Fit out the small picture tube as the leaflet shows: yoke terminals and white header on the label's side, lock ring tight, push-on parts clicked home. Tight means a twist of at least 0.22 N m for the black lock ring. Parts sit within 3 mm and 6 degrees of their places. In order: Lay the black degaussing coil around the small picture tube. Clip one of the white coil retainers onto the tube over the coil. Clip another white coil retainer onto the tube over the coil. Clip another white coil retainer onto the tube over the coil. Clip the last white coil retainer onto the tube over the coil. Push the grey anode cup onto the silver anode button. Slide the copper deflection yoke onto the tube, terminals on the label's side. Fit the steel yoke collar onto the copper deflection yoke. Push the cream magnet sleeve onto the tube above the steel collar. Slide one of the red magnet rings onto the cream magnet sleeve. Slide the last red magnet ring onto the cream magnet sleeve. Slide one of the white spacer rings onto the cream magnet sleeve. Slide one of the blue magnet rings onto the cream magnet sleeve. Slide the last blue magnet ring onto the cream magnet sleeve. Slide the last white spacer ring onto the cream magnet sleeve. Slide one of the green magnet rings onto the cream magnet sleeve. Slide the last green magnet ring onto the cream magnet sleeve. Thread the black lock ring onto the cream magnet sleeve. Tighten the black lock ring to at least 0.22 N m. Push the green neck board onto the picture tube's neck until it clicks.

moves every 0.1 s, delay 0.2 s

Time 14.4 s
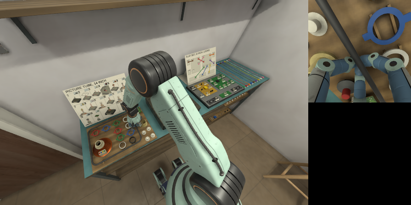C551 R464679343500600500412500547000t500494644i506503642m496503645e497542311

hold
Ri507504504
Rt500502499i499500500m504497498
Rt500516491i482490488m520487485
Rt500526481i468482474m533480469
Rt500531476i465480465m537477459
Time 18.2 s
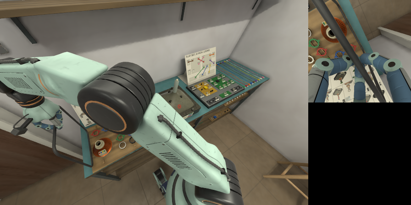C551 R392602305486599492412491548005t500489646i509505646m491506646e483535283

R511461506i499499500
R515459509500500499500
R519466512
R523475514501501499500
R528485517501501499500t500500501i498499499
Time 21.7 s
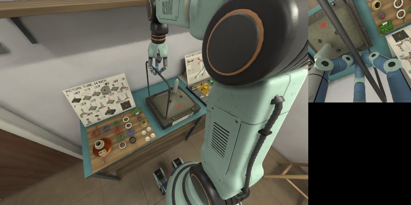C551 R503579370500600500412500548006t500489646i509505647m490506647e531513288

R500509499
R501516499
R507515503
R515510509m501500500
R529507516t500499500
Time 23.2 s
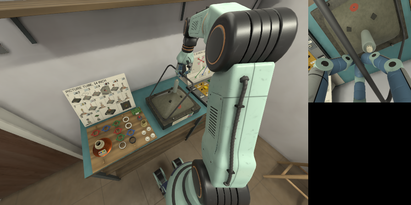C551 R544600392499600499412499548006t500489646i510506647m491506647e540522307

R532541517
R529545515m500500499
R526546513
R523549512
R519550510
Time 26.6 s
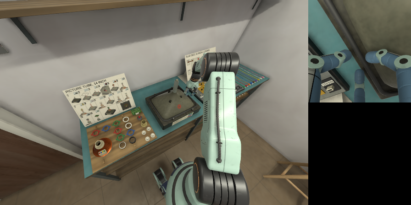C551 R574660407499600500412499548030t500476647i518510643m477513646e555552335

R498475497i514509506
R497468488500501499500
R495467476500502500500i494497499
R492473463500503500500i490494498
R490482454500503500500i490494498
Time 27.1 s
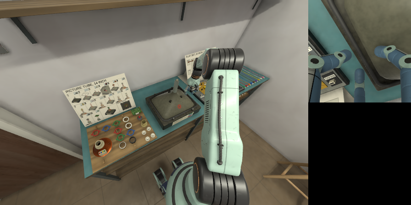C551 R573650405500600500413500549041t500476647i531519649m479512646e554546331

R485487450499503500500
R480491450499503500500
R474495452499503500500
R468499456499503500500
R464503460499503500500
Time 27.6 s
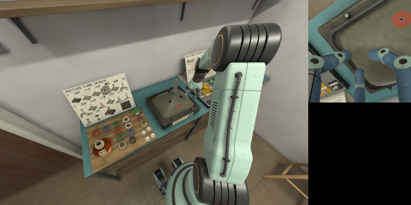C551 R566641381500600501415500553033t500476647i521513647m479512646e548526313

R460505463499503500500
R457508468499503500500
R455510472499503501500
R453512475499503501500
R452513479
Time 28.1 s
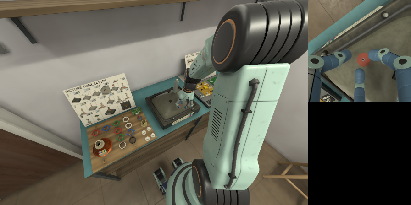C551 R546643360501600501419500558032t500476647i521513647m479512646e539518300

R451514481500502501500
R450515480500503501500
R452515481499503501500
R451515481499503501500
R451515482500503501500
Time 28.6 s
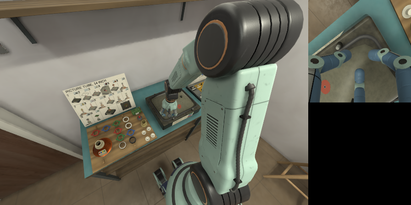C551 R520650348501600501422500562032t500476647i521513647m479512646e530518298

R452517482500503501500
R457521484500503501500
R465525487500503501500
R479524492
R492518497
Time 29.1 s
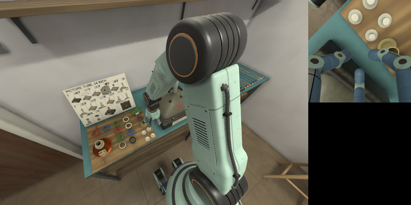C551 R495659339501600500425500566032t500476647i521513647m479512646e518522301

R499510500
hold
hold
hold
R499513500
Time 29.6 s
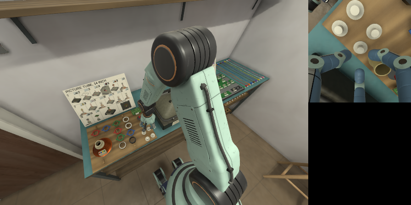C551 R489667337500600500426500567032t500476647i521513647m479512646e512527305

R499525500499501500500
R499525500
R499518500500500500500
R500510499
hold
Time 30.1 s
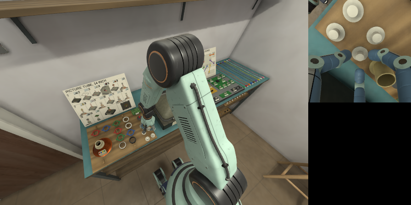C551 R489675336500600499427501568032t500476647i521513647m479512646e509533309

hold
R500500500
Rt500505500i495497499m505497500
Rm509495500
Rt500505500i495497500
Rt500505500i496497500m504498500
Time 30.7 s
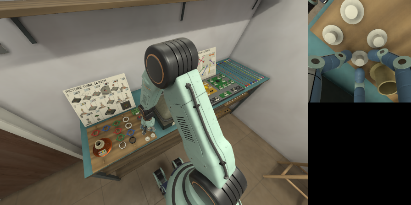C551 R488677336500600500427500568028t500479647i519511647m481511646e508534311

Rt500505500i496497500m502499500
Rt500503499i497498499m504498499
Rt500509495i488493493m514492493
Rt500503499i497498499m503498499
Rt500506498i492496496m507496496
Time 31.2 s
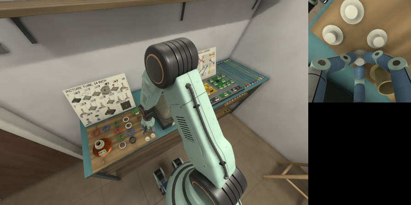C551 R488677336500600500427500568014t500485646i513508646m488507646e508534311

Rt500511495i486493492m512493492
R500498500t500512494i485492491m514492491
R501488500500498500500t500510495i487493493m511493493
R503477501500496500500t500509496i489493494m510493494
R513468503500491500500
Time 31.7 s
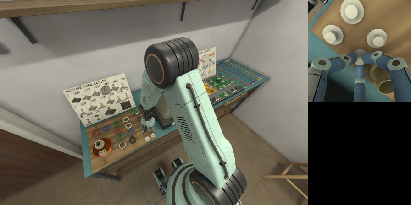C551 R488677336500600500426501568010t500487646i512507645m490506645e508534311

R523464506500487500500m510494494
R532466508500485500500t500508496i490494495m509494495
R536471509500484500500
R539473510500483499500i491495495m508495495
R540473510500483499500t500507496
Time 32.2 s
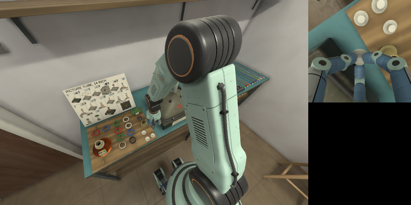C551 R500659339499600500414500551010t500487646i512507646m489506646e519523302

R541473510500484499500t500507497i491495496m507495496
R541475510500484499500
R540478510500484499500t500509496i490494495m509494495
R537482509500486499500
R530491508500489499500t500508496i491494495m508495495
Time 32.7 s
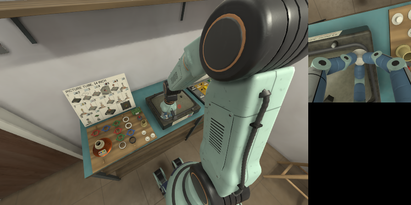C551 R521645344499600500402499522011t500486646i512507646m489506646e532515292

R521502506500491499500t500507497i492495496m507496496
R511510503500494499500t500506497i493495496
R504512501m506496497
R501508500
R500503500i493496496
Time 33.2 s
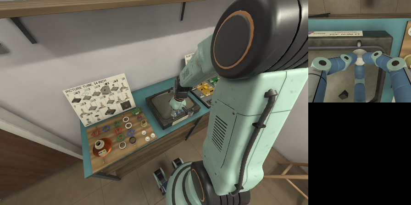C551 R533644347500600500400500505011t500486646i512507646m489506646e536514292

hold
Rt500504498i496497498m503498498
R500502500
R500511500m504497498
R501521500t500505498i495496497m505497497
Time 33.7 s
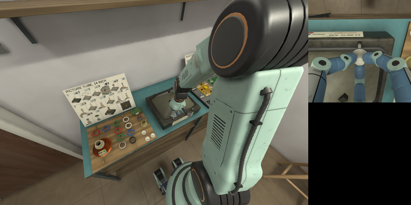C551 R533645347500600500400500505011t500486646i512507646m488507646e536515293

R501523500501500500500i494496497m506496497
R500519499
R500514499
R500511500m505497498
R500510500
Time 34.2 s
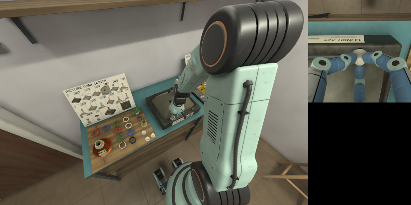C551 R534655347500600501400500505011t500486646i512507646m489506646e535518300

R500509500
R500509500i495496497m504497498
R500511500m505497498
R500510500t500506497i492495496m508495496
R500509500t500509496i488493494m512493494
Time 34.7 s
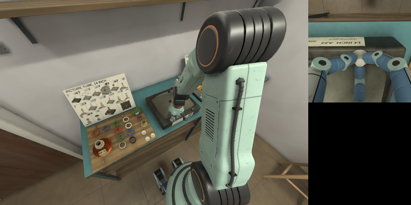C551 R534659347500600501400500505011t500487646i512507645m489507646e534520304

R500502500t500513494i483490490m517490490
R500496500t500514493i481489489m518489488
R500495500m518489488
Ri483489489m517490489
Rt500512494i485490491m515491491
Rt500511495i486491492m513492492
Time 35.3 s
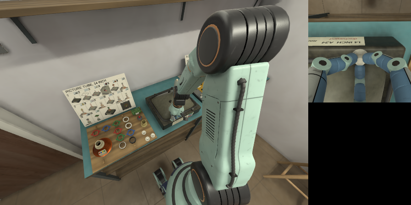C551 R534658347500600501400500505010t500487646i512507646m489507645e534520303

Rt500508496i490494494m510494494
Rt500503499i496498498m504498498
Rt500499500i501500500m499501500
Rt500497500i502501500m497502500
Rt500495499i504502499m496502499
Rt500491500i507504500m492504500
hold
Rm495503501
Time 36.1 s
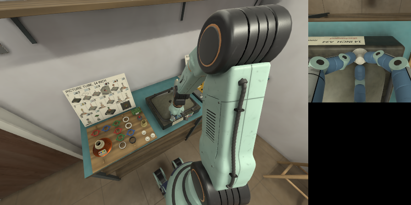C551 R534657347500600501400500505018t500483646i515509646m486509645e534520303

hold
hold
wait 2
R500498500m499500500
R500491500
R498485499
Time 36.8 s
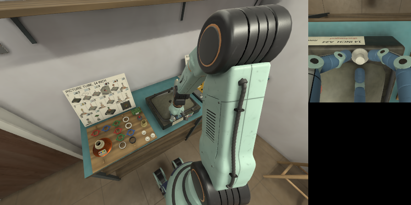C551 R534657347500600501400500505031t500476646i521512646m480512646e534520303

R491487494
R481493488
R470500482
R463506477
R459509474
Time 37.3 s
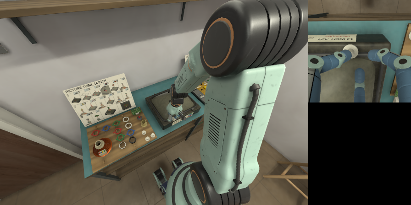C551 R528652343500600501400500505032t500476646i521512646m479512646e534517297

R458510473499499501500
R459511474
R460513475
R466517478
R473521483
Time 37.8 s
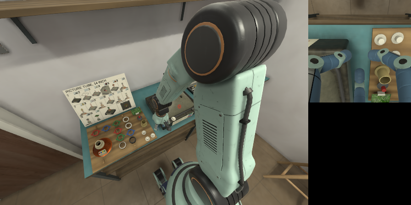C551 R506657330501600501400501504032t500476646i521512646m479512646e525517295

R484521490499500500500
R494516496
R499508499
hold
R500500500
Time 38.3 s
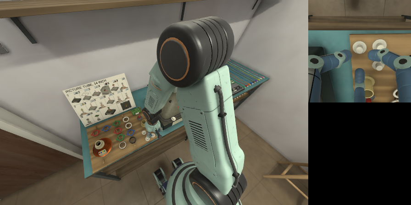C551 R496667324501600500400501504032t500476646i521512646m479512646e515523299

hold
R500502501
R501508501500500501500
R501516500
R501520500
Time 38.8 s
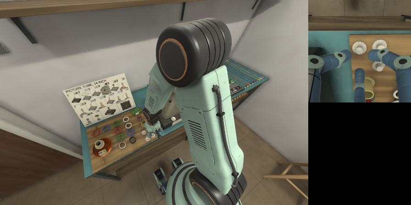C551 R496668324500600500400500504032t500476646i521512646m479512646e515523300

R500520501
R500516500
R500511500
hold
R500501500
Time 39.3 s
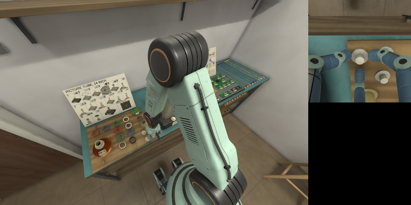C551 R496677324500600500400500504032t500476646i521512646m479512646e510530307

hold
hold
Rt500509500i492495500m508495500
Rt500507497i490494496m509495496
Rt500503500i497498500m503499500
Rt500503501i497498501m503499501
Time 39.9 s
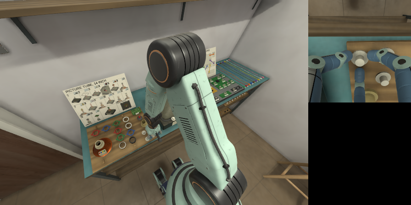C551 R496678324500600500400500504024t500481646i518510647m482510646e510531308

Rt500501502m500500502
Rt500503501m502498501
Rt500510496i488493493m512493494
Rt500513494i483490490m516490491
R500493501t500509496i489494494m511494494
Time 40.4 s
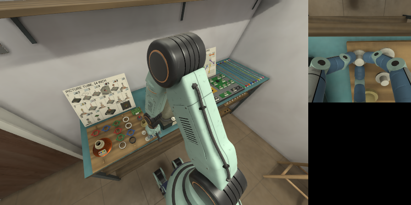C551 R496678324500600500400500504014t500485647i513507647m486508646e510531308

R500480502t500506497i492495496m508495496
R501471511i494496497m507496497
R502469527t500505498i495496497m506497497
R502473540t500504498i495497497m505497497
R501478549
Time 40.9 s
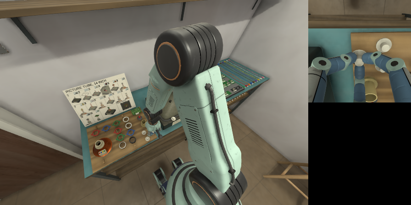C551 R497669328500600500400500504011t500486646i511507646m488507646e514526304

R502483552t500503498i496498498m504497498
R502484553t500504498i496497498
R502484554t500506497i494496497m506496497
R502485553t500507497i492495496m509495496
R502486552t500508496m509495495
